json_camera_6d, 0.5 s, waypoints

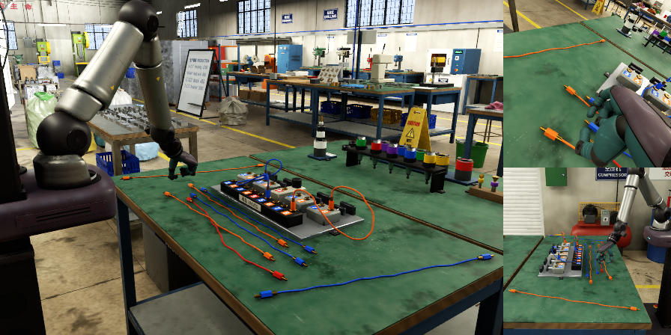R -255 40 1464, -20 87 44, 65 -21 73, 9, tips 18 30 106, 18 65 108, 6 43 74, -10 40 66, -21 39 59. Base. Camera 510, 0 -96 -27
{"arm": {"position": [-0.255, 0.040, 1.464], "rotation": [-0.728, -0.436, 0.529, 0.654, -0.211, 0.726], "gripper": 0.009, "thumb": [0.018, 0.030, 0.106], "index": [0.018, 0.065, 0.108], "middle": [0.006, 0.043, 0.074], "ring": [-0.010, 0.040, 0.066], "little": [-0.021, 0.039, 0.059]}, "base": [0.000, 0.000, 0.000]}

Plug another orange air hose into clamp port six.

{"arm": {"position": [-0.285, 0.088, 1.479], "rotation": [-0.632, -0.569, 0.526, 0.724, -0.191, 0.663], "gripper": 0.009, "thumb": [0.018, 0.030, 0.106], "index": [0.018, 0.064, 0.108], "middle": [0.006, 0.043, 0.075], "ring": [-0.010, 0.040, 0.066], "little": [-0.021, 0.039, 0.059]}, "base": [0.000, 0.000, 0.000]}
